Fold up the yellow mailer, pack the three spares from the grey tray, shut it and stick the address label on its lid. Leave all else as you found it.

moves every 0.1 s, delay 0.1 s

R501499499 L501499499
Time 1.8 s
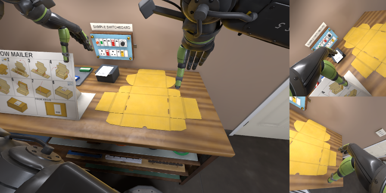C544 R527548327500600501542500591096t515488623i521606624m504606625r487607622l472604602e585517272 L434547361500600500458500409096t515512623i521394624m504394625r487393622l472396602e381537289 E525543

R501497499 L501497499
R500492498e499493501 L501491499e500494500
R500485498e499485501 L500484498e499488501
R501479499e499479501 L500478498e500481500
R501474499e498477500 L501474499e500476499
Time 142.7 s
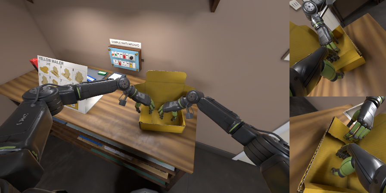C544 R532643352501600501404501527047t515516625i521578626m504578626r487578621l473580609e591590283 L497633356505600501400505505048t514485624i521422625m504421626r488421622l472419609e413569316 E512543

L500501500501500500500t500495500i500505500r500505500l500504500
L499506501507500503500
L498510502513499505500i500505500r500505500l500504500
L497510504517499503500t500496500i500499500r500505500l500504500
L496508505518500500500r500505500l500504500
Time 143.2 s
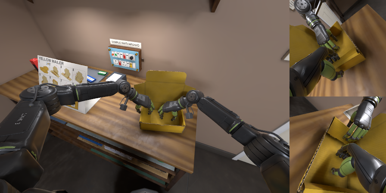C544 R532643352501600501404501527046t515516625i521578626m504578625r487578621l473580609e591590284 L497635357502599511400501504042t515480624i521425625m504422626r488425622l472423609e412568316 E512543

Ri499499499 L496505505518500499500t500497501r500505500l500504500
Rt500501500 L496504504518500499500t500497500r500505500l500504500
L497503505519500498500t500496500i500501500r500501500l500505500
L497503505519500498500t500495500i500501500l500505500
L496503504517500499500r500499499l501506500
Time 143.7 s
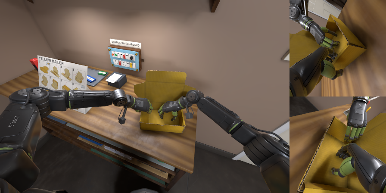C544 R532643353502600500404501527046t515517624i520577625m504578625r487578621l473580609e591590284 L496638361504590544400502505039t515476624i521421626m504422626r488430622l472429609e406568313 E512543

Rt499500500i501501500 L496502505516499499500t500496500i499501500l501506500
L496501505515499500500t500496500i499501500l500506500
L497500504513499501500t500496500i499501500l500506500
Rt500500501i500500501 L499500503510498501500t500496500i500501500l500506500
L499501501508498501500t500496500i500501500l500501500
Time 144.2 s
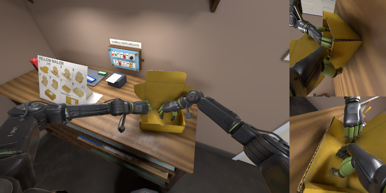C544 R532643353502600500404501527046t515516624i521577625m504578625r487578621l473580609e591590284 L494638363504573569400501505034t515469625i521419626m504422626r488429621l472439610e402579307 E512543

L499501501505498502500t500496500i500501500
Rt499499500 L499502501502498502500t500496500i500501500
Ri500501500 L499506501501498501500t500496500i500501500
L499509500501499501500t500496500i500501500r499500500
Ri500502500 L499510500501499501500t500496500i500501500
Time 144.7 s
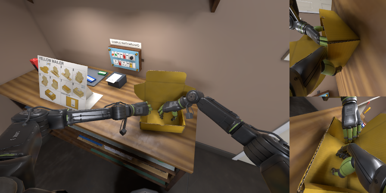C544 R532643353501600501404501527046t515516624i521577625m504578625r487578621l473580609e591590284 L494639363501568574400500502028t515463625i521418626m504422626r488429621l471438610e402584305 E512543

L499511500500498502500t500496500i500501500
L499510500501496503500r501500500
Rt500499501 L499509500503495504500t501492497i500505500m500504499r501498500l502487499
L499508500502496503500t503483492i500510499m500506498
Ri501502500 L499508500t504477488i500514498m500508498r500501500l502489499
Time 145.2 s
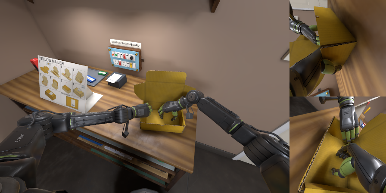C543 R532643353501600501404501527046t515516624i521577625m504578625r487578621l473580609e591590284 L494641364496565576400496497024t515459624i521419626m504423625r488427621l471431610e404588304 E512543

Lt503479490r500505499
Ri501502501
Lr500503499
L499507500r500502500
L499506500502499503500
Ri500502500 L500505500502498503500
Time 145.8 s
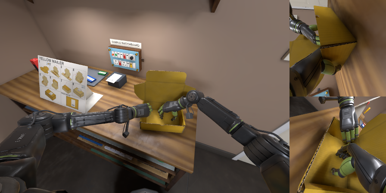C543 R532643353501600501404500527047t515516624i521578626m504578625r487578621l473580609e591590284 L494641364495566575400496497022t515458623i521420625m504423625r487427621l472424609e404588304 E512543

hold
hold
hold
hold
hold
Ri499502500
hold
hold
hold
Ri500501500
Lt504480491
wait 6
Rt501500501
hold
Ri501500500
hold
Rt501499501 L499504500
L499501500499501500500
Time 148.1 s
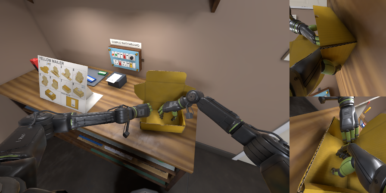C543 R533643353501600501404501527047t515516625i521578625m504578625r487578621l473580609e591590284 L494641364494565576400495497022t515458623i521420625m504423625r487427621l472424609e405589304 E512543

L498497500497504498500
Rt500499500i499500500 L499496500498503498500
L499495500499502499500
L500494500500501499500
L500493500
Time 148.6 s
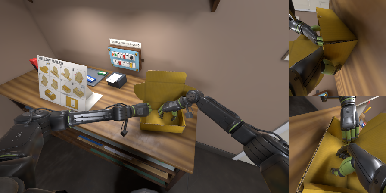C544 R532643352502600500404501527047t516516625i521578625m504578625r487578621l473580609e591590283 L494641363499568573400498501021t516458623i521420625m504424625r487428621l472424609e403585304 E512543

L501493500500501499500
R503512496 L501493500t501482492r500503499l500501500
L501494500500500499500
hold
Rt499500500
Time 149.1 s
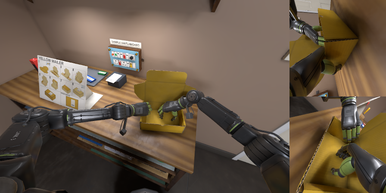C544 R532643352500600501404500527047t516515625i521578625m504578625r487578621l473580609e592590283 L494639363500569573400498502020t518457623i522421625m504424625r487428621l472425609e402584304 E512543

Lt499481492m501507499r500503499
Lt499486494i499509499m501505499r500502499
L501497499499501499500t500495499i500503500m500502500r500501500
L501497498496502498500t500501500i500499500m499499500r500499500l500499500
L501498496488502498500t500503500i500496500m499496500r500496500l500496500
L501500494480503499500t499504499i500494500m500494500r500494500l500494500e507459520
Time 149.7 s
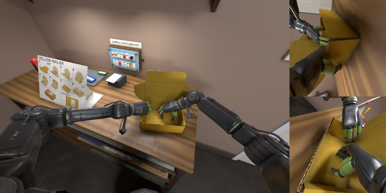C544 R532643352500600501404500527047t515515624i521578625m504578625r487578621l473580609e592590283 L494639363502570572400499503021t518459624i521422625m504425625r487429621l472425609e402583305 E512543

L500501494479502500500t499527500i500486500m500487500r500487501l501492501e510455521
Rt500501500i501499500 L499500496481500502500t498530499i500486500m500488500r500492501l500494500e512465516
L499502494482499502500t498523500i500488499m500492500r500497500e513476512
L500502494483499502500t499507500m500497500
Rt499501501 L499503492480500502500i500503500
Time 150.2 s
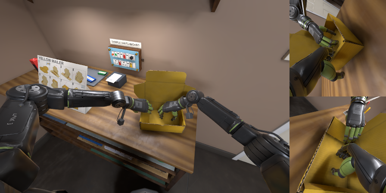C544 R532643352501600501404501527047t516516624i521578625m504578625r487578621l473580609e591590283 L494639360504590543400502505067t516488624i521403625m504409625r487417622l473416609e407564314 E512543

L500504490476500502500i500509501m500501500
L501503492480500501500t500499500i500512501m500505500r501502500l500501500
L501503494486500500500i500511500m500508500
Ri499499500 L500501497492500500500i500509500m500508500
Lr501503500
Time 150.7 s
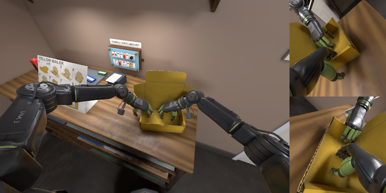C544 R532643352501600500404501527047t516516624i522578625m504578625r487578621l473580609e591590283 L493641356501599510400501505059t516488624i521413626m504413625r487417621l472416609e412566316 E512543

L501500500m500503500
Li500503500m500503500r500501500
Lr499499500
Lt499496500i499500500m500501500r499505500l500506500
Li500499500
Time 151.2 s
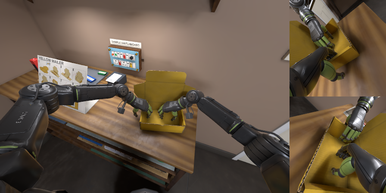C544 R532643352501600500404501527046t515516624i521578625m504578625r487578621l473580609e591590283 L494642355501600508400501505054t516487624i521418626m504418626r488419621l472417609e412566316 E512543

Lt500496500r500505500l500506500
Lt500496500r500499500l500506500
Rt499500500 Lt500496500l500506500
Lt500496500l500506500
Ri500499500 Lt500496500l501500500
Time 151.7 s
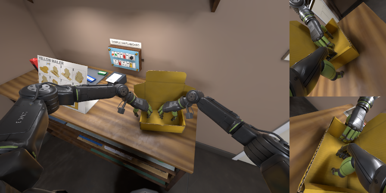C544 R532643352501600500404501527046t515516624i521578625m504578625r487578621l473580609e591590283 L494642355501600508400501505049t515481624i521418626m504418626r487420622l472426609e412566316 E512543

Rt499500501 Lt500496500
Lt500496500
Lt500496500
Lt500496500
Ri500501500 Lt500496500
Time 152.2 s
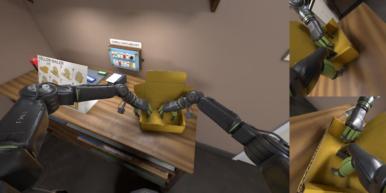C544 R532643352501600500404501527046t515516625i521577625m504578625r487578621l473580609e591590283 L494642355501600508400501505043t515476625i521418626m504418626r487420622l473426609e412566316 E512543

Rt500499500 Lt500497500
Lt500497500
Lt500497500
Lt500497500
Lt500497500
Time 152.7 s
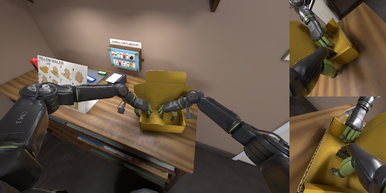C544 R532643352501600501404501527046t515516624i521577625m504578625r487578621l473580609e591590283 L494642355501600508400501505038t515470625i521418626m504418626r487420622l473425609e412566316 E512543

hold
Lt499497500
Lt499497500
Ri501501501 Lt500497500
Lt500497500
Rt499500501 Lt500497500
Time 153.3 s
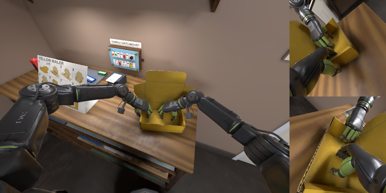C544 R532643352501600501404501527046t516516624i521577625m504578625r487578621l473580609e591590283 L494642355501600508400501505033t515465625i521418626m504418626r487420622l473425609e412566316 E512543

Rt499500501i500502500 Lt500497500
Lt500497500
Lt500498500
Lt501491496i500506499m500504499r501502500l500496500
Lt502480491i499512499m500507499r501503500
